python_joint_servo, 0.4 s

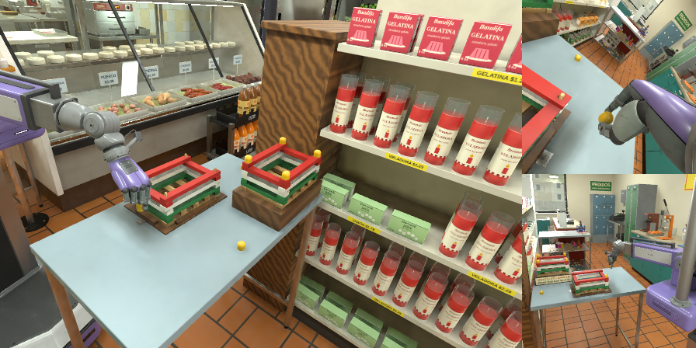R joints -7 86 52 -17 -53 28, 689 48 131, 0 -1 -100, 96 -26 0, 2, tips 15 30 122, 16 63 122, 7 32 73, -8 28 66, -17 31 58. Torso joints 705. Base. Camera 1211 -475 656, -29 81 -50, 92 39 9
arm.servo_j([-0.119, 1.509, 0.052, -0.294, -0.919, 0.491])
arm.gripper.move(0.002)
arm.move_thumb(0.015, 0.030, 0.122)
arm.move_index(0.016, 0.063, 0.122)
arm.move_middle(0.007, 0.032, 0.073)
arm.move_ring(-0.008, 0.028, 0.066)
arm.move_little(-0.017, 0.031, 0.058)
torso.move(0.705)
base.move(0.000, 0.000, 0.000)

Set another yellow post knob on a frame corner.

arm.servo_j([-0.254, 1.578, 0.076, -0.361, -1.025, 0.619])
arm.gripper.move(0.000)
arm.move_thumb(0.017, 0.046, 0.117)
arm.move_index(0.017, 0.050, 0.120)
arm.move_middle(0.007, 0.032, 0.070)
arm.move_ring(-0.008, 0.029, 0.064)
arm.move_little(-0.017, 0.031, 0.057)
